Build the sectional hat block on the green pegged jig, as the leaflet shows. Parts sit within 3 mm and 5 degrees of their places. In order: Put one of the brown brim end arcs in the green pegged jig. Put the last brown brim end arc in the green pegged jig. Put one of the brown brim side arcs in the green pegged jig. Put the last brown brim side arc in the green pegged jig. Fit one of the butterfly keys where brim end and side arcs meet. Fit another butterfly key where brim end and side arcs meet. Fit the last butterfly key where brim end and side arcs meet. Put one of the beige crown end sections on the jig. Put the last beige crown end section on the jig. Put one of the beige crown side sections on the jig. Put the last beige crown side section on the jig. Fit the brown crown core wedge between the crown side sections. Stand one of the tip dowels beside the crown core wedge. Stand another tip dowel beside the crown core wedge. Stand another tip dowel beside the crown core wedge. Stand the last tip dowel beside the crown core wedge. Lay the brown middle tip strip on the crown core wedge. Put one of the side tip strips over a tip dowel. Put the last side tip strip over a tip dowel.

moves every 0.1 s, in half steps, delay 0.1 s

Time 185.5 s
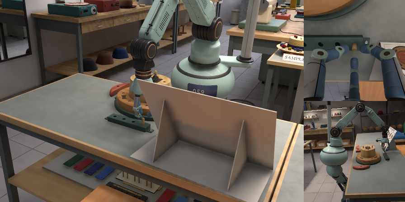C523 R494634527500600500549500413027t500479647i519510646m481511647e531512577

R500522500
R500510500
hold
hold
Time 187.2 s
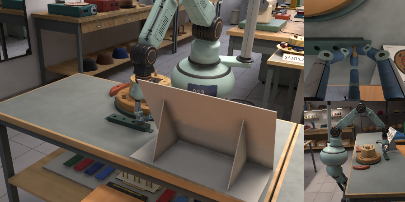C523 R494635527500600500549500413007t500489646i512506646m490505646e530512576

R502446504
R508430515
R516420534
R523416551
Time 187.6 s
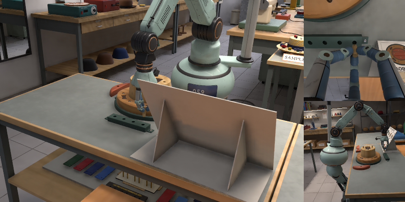C523 R495621531500600500549500413007t500489646i511506646m490505646e535503584

R529422564
R534432574
R537440583
R541450587
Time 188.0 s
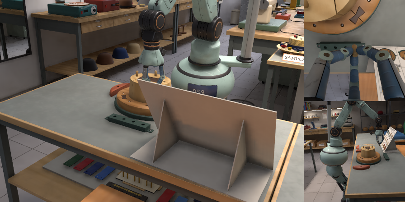C523 R503606546500600499549499413007t500489646i511506646m490505646e545488599

R543460589
R542472591
R542484593
R536502576
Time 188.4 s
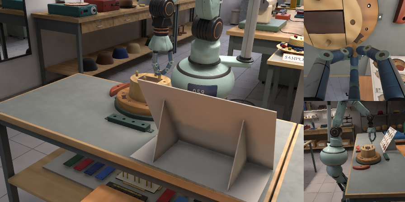C523 R512599566500600499549499413007t500489646i511506646m490505646e556480615

R523520547
R510524523
hold
hold
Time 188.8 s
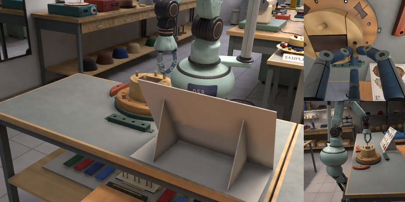C523 R515603573500600500549500413007t500489646i511506646m490505646e557479617

R502500500
hold
hold
R500502500500500498500
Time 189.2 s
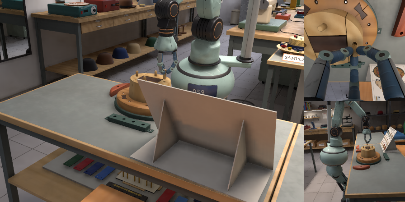C523 R516603573500600500549500413007t500489646i511506646m490505646e557479617

R500504500498498496500
R498506500
R500508500
R500510500
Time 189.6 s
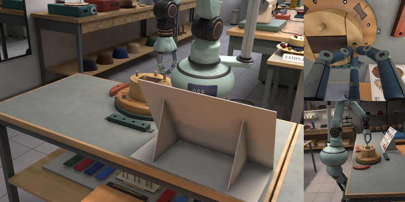C523 R516604573502600499550499413007t500489646i511506646m490505646e556479616

R500510500498500500500
R500508500
R500506500
R500506500
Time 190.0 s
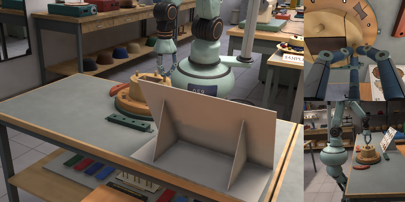C523 R516606573502600499550498413007t500489646i511506646m490505646e555480615

R500506500
R500508502
R500510502
R500512500
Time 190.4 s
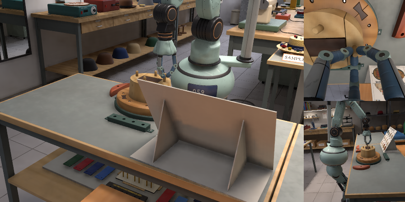C523 R516608573502600499550498413007t500489646i511506646m490505646e554480614

R500512500
R500510500
R500508500
hold
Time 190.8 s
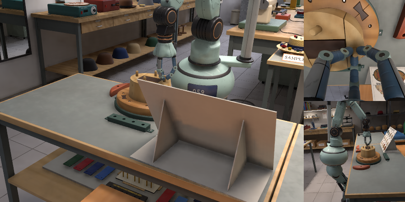C523 R516610573502600499550498413007t500489646i511507646m490505646e553481613

hold
hold
Rt500502499i497498498m504499498
Rt500499500i500499500m501500500
Rt500498500i502501500m498501500
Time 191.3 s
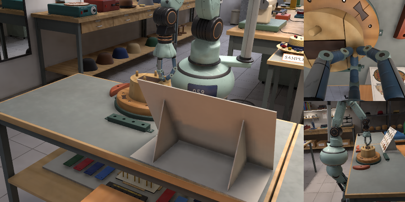C523 R516610573502600499550498413008t500488646i512507646m490506646e553481613

Rt500496500i504502500m496502500
Rt500489500i509506500m490506500
Rt500478500i519511500m479512500
Rt500469500i527516500m472516500
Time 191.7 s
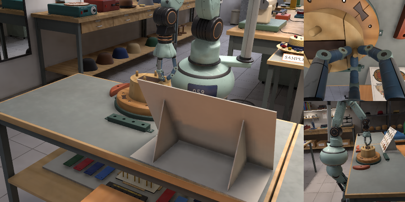C523 R516610573502600499550498413023t500480646i517510646m484509646e553481613

Rt500471500i525514500m474515500
hold
hold
hold
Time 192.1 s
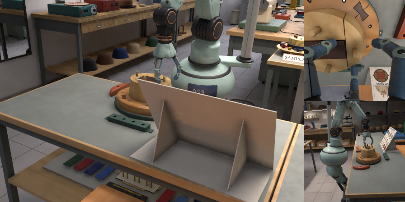C523 R516610573502600499550498413085t500449646i544525646m456525647e553481613

hold
hold
R500498500
R500490500
R500476500
